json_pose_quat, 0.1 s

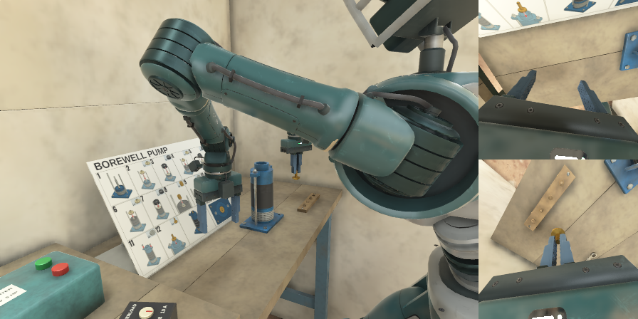R 422 -385 122, 0 -2 -100, 55 83 -1, 8. L 439 94 100, 1 0 -100, -39 -92 0, 82. Base. Camera 37 639 410, 52 -83 -22, -85 -52 -3
{"right": {"position": [0.422, -0.385, 0.122], "rotation": [0.004, 0.287, 0.958, -0.007], "gripper": 0.008}, "left": {"position": [0.439, 0.094, 0.100], "rotation": [0.001, 0.980, -0.197, 0.005], "gripper": 0.082}, "base": [0.000, 0.000, 0.000]}

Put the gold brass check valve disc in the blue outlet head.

{"right": {"position": [0.425, -0.344, 0.157], "rotation": [0.003, 0.287, 0.958, -0.008], "gripper": 0.000}}
